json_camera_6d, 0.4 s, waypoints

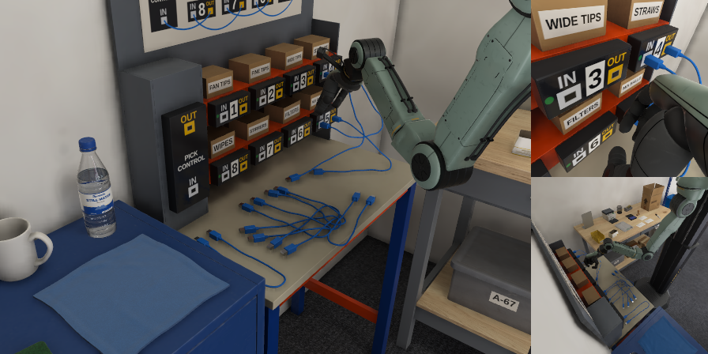R 147 -187 1419, -46 74 49, 21 -44 87, 11, tips 22 35 129, 23 78 131, 8 52 89, -14 49 79. Base. Camera 714, 2 -88 -48
{"arm": {"position": [0.147, -0.187, 1.419], "rotation": [-0.864, -0.500, -0.049, 0.206, -0.442, 0.873], "gripper": 0.011, "thumb": [0.022, 0.035, 0.129], "index": [0.023, 0.078, 0.131], "middle": [0.008, 0.052, 0.089], "ring": [-0.014, 0.049, 0.079]}, "base": [0.000, 0.000, 0.000]}

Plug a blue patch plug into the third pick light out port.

{"arm": {"position": [0.128, -0.105, 1.422], "rotation": [-0.849, -0.339, -0.406, -0.228, -0.458, 0.859], "gripper": 0.011, "thumb": [0.022, 0.034, 0.129], "index": [0.023, 0.079, 0.131], "middle": [0.008, 0.053, 0.089], "ring": [-0.014, 0.049, 0.079]}, "base": [0.000, 0.000, 0.000]}
